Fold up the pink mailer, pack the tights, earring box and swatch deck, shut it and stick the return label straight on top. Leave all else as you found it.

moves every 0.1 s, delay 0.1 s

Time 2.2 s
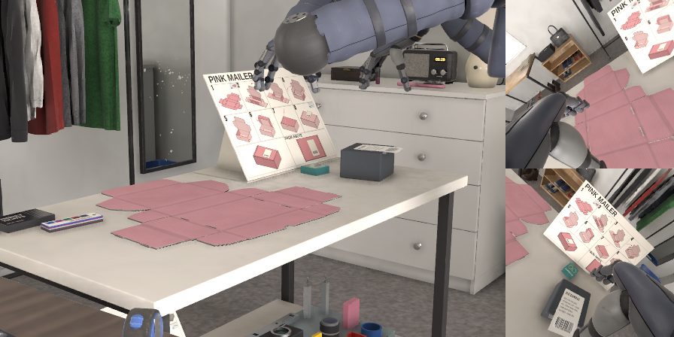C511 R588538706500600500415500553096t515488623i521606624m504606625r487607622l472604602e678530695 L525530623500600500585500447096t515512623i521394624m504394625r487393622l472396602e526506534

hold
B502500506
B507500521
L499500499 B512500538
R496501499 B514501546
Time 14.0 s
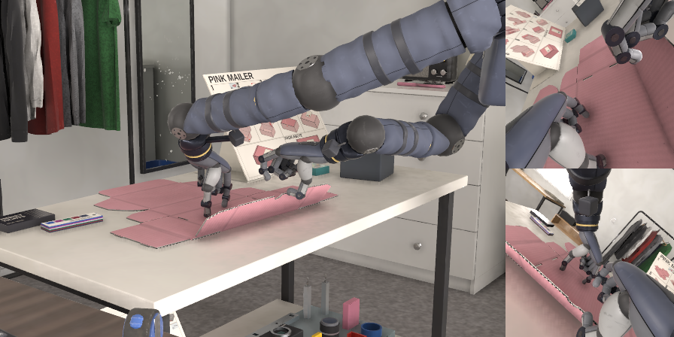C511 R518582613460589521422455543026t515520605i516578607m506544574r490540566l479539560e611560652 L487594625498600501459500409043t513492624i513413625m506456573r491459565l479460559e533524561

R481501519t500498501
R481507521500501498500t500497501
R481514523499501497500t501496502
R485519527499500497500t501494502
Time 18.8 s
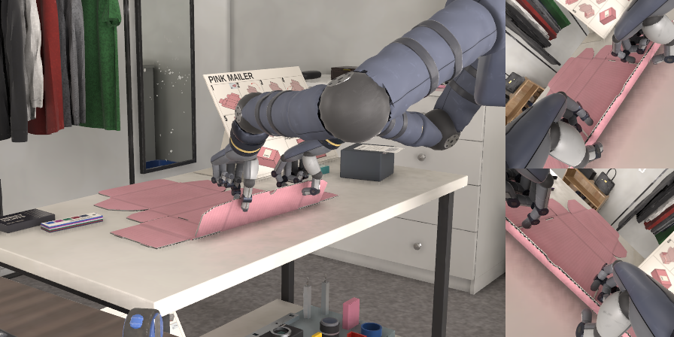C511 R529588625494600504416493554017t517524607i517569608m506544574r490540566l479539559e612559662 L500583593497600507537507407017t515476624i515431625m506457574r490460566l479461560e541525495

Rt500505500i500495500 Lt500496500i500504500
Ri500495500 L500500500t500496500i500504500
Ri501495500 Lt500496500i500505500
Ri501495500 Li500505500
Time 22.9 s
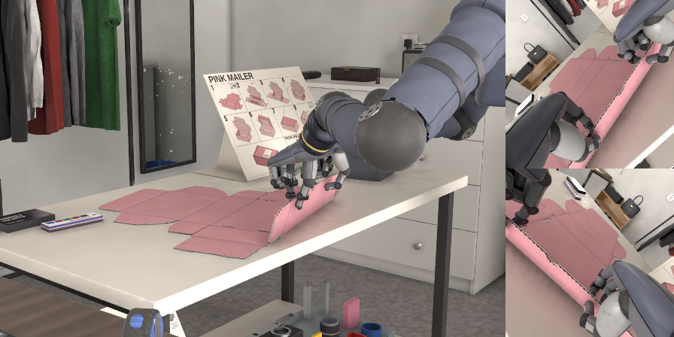C511 R543588631493600502403493525000t518535605i519553607m507545562r490543556l478542551e627556681 L526583591495600506565507425000t517464623i517446625m506455563r490457556l478459551e552534489

Rt499488500i498514500m500499505r500498503l501498502 Lt499513501i498485500m500502504r500500503l500500503
Rt498483503i497521500m500498507r500497504l500499503 Lt499520500i499478500m500501504r500501504l500501503
Rt498487501i498518500m500499508r500499505l500498506 Lt498517500m500500506r500502507l501502506
Rt498493500m500500506r500499503 Lt499508500i500490500m500500503r500501504
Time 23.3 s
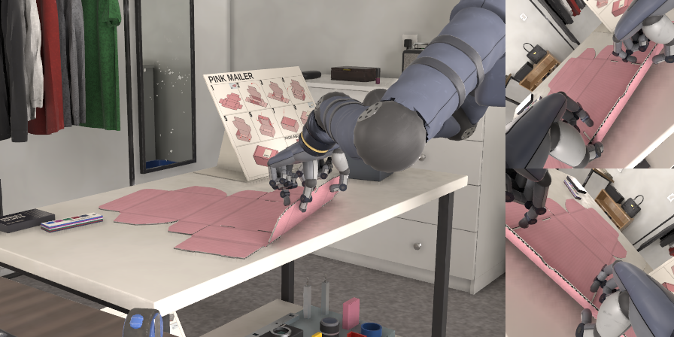C511 R543588631493600502403493525022t516520608i517571608m507543568r490541559l478540554e627556681 L526583591495600506565507425022t516480624i515429625m506456566r490458559l478459554e552534489

Rm500500505r500500502l500500503 Lm500500506r500499503l500500503
Rt500499499i500501500r500500502l501500502 Lm500501505r500500502l500500502
Rr500500502 Lr500501503
Rr500500502 Lm500500502
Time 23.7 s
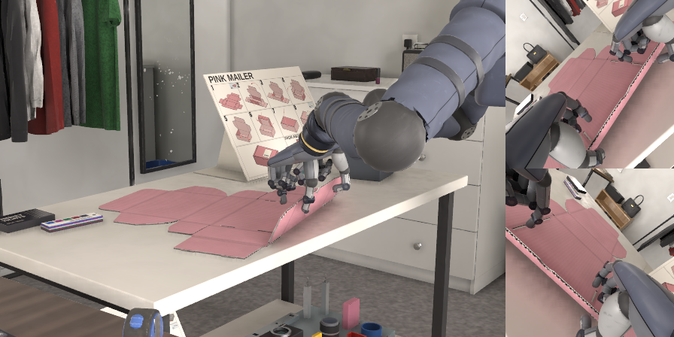C511 R543588631493600502403493525028t515517607i516577608m507543574r490541563l478540558e627556681 L526583591495600506565507425029t515484624i515423625m506456573r490459564l478460558e552534490

Rr500500502l500500501 Lm500500501l500500501
Rr500500502
R500498500r500500502 L500498500
R500488500 L500488500
R500477500 L500477500
R500472500e489493504 L500472500
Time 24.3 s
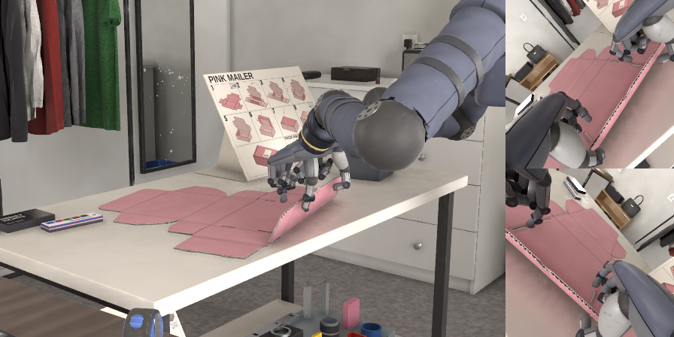C511 R543587631494600502403493525028t516517607i516577608m507543574r490540566l478539559e626556681 L526582591495600505565507425029t515484624i515423625m506456574r490460566l478460559e552534489

R500473500e488493504 L500473500
R500483500 L500483500
hold
hold
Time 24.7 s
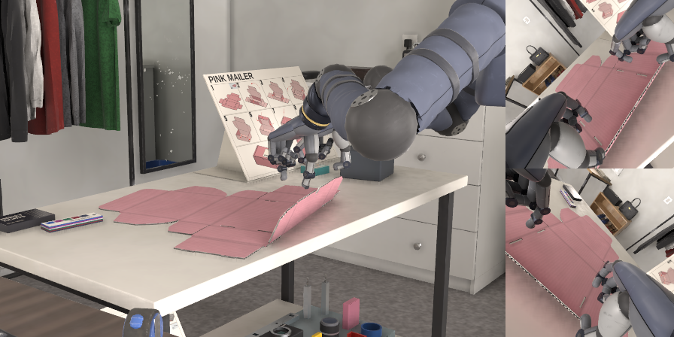C511 R543575631493600502403493525028t516517607i516577608m507543574r490540566l478539559e622553682 L526571591495600506565507425029t515484624i515423625m506456574r490460566l478460559e549530489

hold
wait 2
R502499500
R503498499
hold
